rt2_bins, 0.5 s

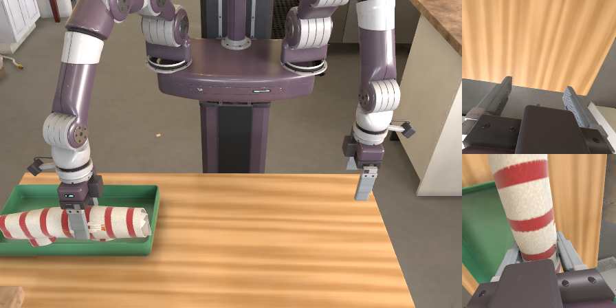R 542 -315 1001, 14 2 -99, 99 -1 14, 60. L 427 281 1036, 0 0 -100, -100 1 0, 94. Base. Camera 1166 -6 1705, -78 0 -63, -1 100 1

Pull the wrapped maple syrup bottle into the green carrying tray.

0 124 91 128 128 128 128 120 128 127 128 128 128 128 0 128 128 128
